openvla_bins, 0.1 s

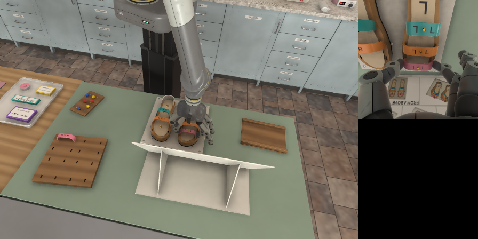R 38 50 999, -6 68 73, 98 19 -9, 64, tips 0 -45 175, 30 99 174, 0 42 178, -30 99 175. Base. Camera 847, 6 -66 -75

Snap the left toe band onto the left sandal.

128 128 128 128 128 128 82 128 128 128 128 128 129 128 128 128 128 128 128 128 128 128
